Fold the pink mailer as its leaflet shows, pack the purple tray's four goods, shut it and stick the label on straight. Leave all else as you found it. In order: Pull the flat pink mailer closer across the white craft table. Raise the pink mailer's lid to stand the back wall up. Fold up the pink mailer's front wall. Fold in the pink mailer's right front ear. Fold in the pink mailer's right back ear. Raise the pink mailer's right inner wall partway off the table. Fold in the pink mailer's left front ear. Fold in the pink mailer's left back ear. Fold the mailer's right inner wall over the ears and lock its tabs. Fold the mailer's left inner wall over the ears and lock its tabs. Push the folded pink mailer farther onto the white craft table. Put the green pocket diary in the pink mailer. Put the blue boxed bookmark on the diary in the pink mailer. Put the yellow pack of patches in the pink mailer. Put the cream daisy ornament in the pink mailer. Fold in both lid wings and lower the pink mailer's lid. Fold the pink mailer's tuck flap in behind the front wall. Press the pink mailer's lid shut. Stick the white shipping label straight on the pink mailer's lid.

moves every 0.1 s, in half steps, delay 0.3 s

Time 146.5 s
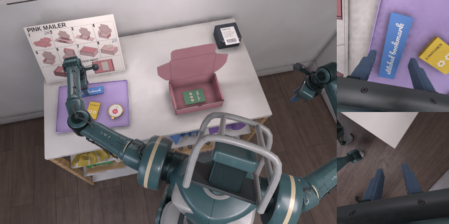C566 R622753383485598509553500585035e654728314 L388800417500600499521499402061e410734346

L500518500
L500510500
hold
hold
L500502500500502500470
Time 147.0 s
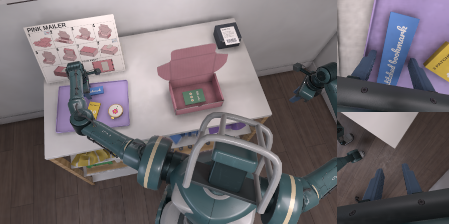C566 R623753383485598509553500585035e654728314 L388806417500600500521500402061e411736347

L500500500
hold
hold
hold
hold
hold
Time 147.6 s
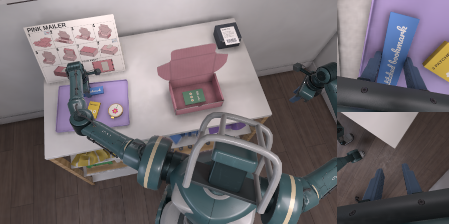C566 R623753383485598509553500585035e654728314 L388806417500600500520500402041e411735346

hold
L500466500
L504432498
L521416493
L544426489
L570450482
L594474475
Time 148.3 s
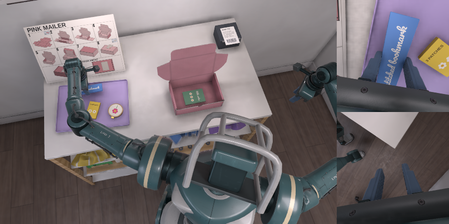C566 R623753383485598509553500585035e654728314 L390794416500600500521500402041e408732343

L603488469498498499500
L603490472
L605490473
L603490472
L603488472
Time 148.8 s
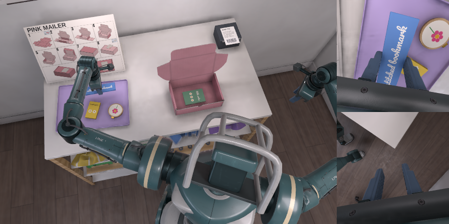C566 R623753383485598509553500585035e654728314 L413786409499600500521500402041e404726334

L603488472
L605490473
L603490472
L605488473
L604490478
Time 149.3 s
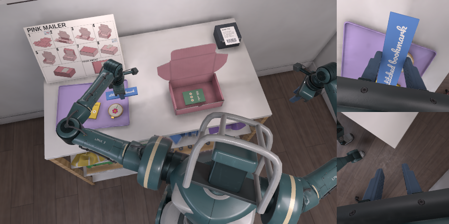C566 R623753383485598509553500585035e654728314 L441782401499600500521500402041e405727335

L605492489e527524557
L605494499e540524569
L607496510500500500500
L606500520
L604500526
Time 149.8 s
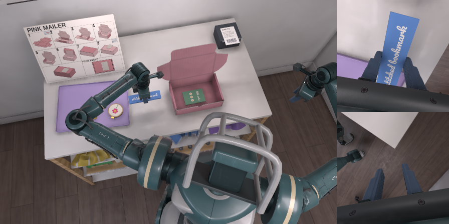C566 R623753383485598509553500585035e654728314 L469780396500600500521500402041e411732349

L605500529501500498500
L605500529
L602500529
L602500529e589504555
L600504528
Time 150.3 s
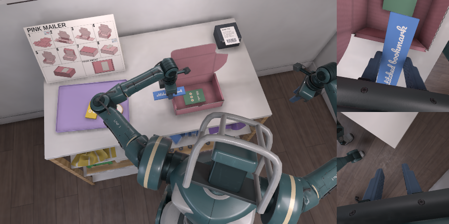C566 R623753383485598509553500585035e654728314 L498780403500600500521500402041e432740369

L587518522
L569538519
L537560511
L512574504
L500576500
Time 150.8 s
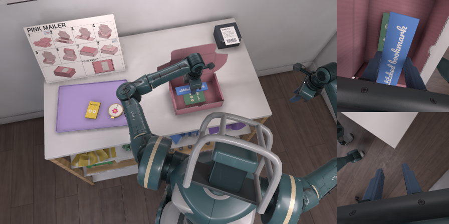C566 R623753383485598509553500585035e654728314 L522784409500600500522500402041e454742380

L498570499
L498552499
L498534499
L500516500
hold
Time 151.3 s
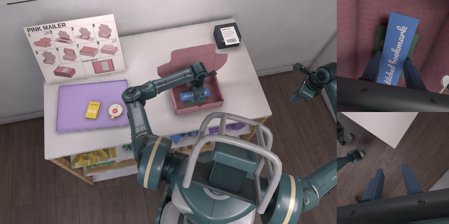C566 R623753383485598509553500585035e654728314 L524802409500600500522500402041e455750378

hold
hold
L500500500
hold
hold
hold
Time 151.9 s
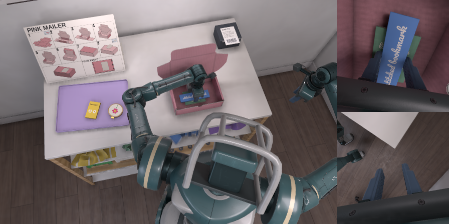C566 R623753383485598509553500585035e654728314 L524803409500600500521500402041e455751378

L500502500500500500518
hold
hold
hold
hold
hold
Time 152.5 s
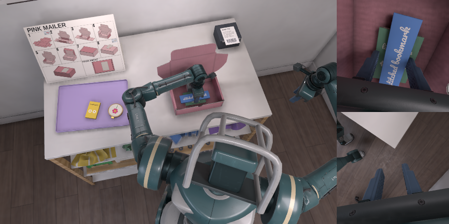C566 R623753383485598509553500585035e654728314 L524803409500600500521500402058e455751378

L500486500
L500448500
L497414500
L490402497
L471412492
L438442482
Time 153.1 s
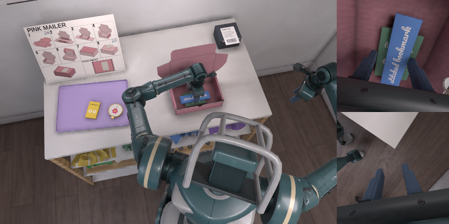C566 R623753383485598509553500585035e654728314 L524796409500600500521500402059e455747379

L413472475
L401490473
L400498472
L400500472
L400500472499498502500e417474437
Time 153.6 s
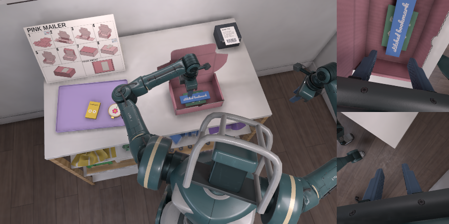C566 R623753383485598509553500585035e654728314 L509779405500600500521500402059e439741374

L399502474499496502500
L399500476500490500500
L399500479500482500500
L401502483499474502500
L405502489499468502500
